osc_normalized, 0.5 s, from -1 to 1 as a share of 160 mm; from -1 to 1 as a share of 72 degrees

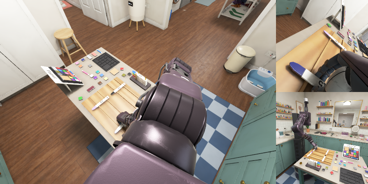R 268 -249 15, 4 4 -100, 96 -29 2, 15, tips 12 24 105, 20 51 106, 5 52 105, -8 34 55, -18 33 50. Base. Head -64 56. Camera 82 -66 707, 24 -50 -83, -90 -44 0

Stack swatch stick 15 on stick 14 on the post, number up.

[0.036, -0.234, 0.249, 0.002, 0.001, -0.140, 0.99, 0.003, 0.017, -0.002, -0.001, -0.010, -0.003, -0.005, -0.016, -0.006, 0.000, 0.000, -0.015, 0.005, 0.000, -0.012, 0.000, 0.000, 0.000, 0.000, 0.000]
